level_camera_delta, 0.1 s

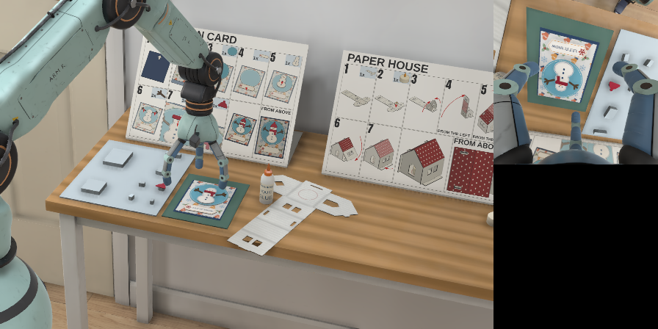R -61 955 1577, -1 99 -14, -84 7 53, 122, tips 0 -69 147, 60 35 147, -59 35 147. Base. Camera 1014, 3 50 86, 100 -5 0

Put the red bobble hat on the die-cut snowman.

R494500502501497500484t500505500i490494500m509494500 B500500500
